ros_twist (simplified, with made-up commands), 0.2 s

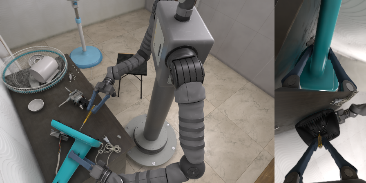R 436 177 885, 47 86 -21, -83 51 21, 13. L 510 385 816, 83 -56 4, 14 27 95, 48. Camera 293 672 1675, -10 -61 -79, -99 8 7

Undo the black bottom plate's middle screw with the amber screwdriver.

right_twist: {linear: {x: 0.005, y: -0.003, z: -0.002}, angular: {x: -0.92, y: -1.57, z: 0.57}}
right_gripper: {position: 0.000}
left_twist: {linear: {x: 0.000, y: 0.000, z: 0.000}, angular: {x: 0.00, y: 0.00, z: 0.00}}
left_gripper: {position: 0.034}
